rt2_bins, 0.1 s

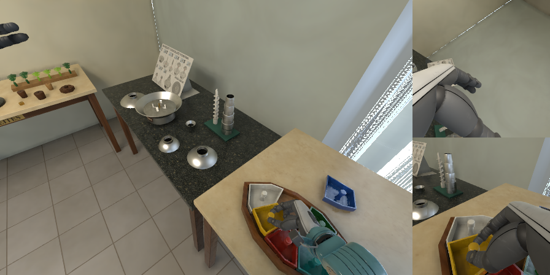R 387 -130 81, 20 56 -80, 95 -31 2, 5, tips 16 31 124, 17 58 126, 7 45 63. L 365 400 529, 54 -83 17, -84 -53 9, 96, tips 15 12 123, 21 -106 124, 4 -106 125. Base. Camera 124 16 609, 71 15 -69, 20 -98 0

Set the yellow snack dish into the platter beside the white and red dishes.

0 128 128 126 128 128 128 255 128 128 128 128 128 128 128 128 128 128 128 128 128 128 128 0 128 128 128 128 128 128 128 128 128 128 128 128
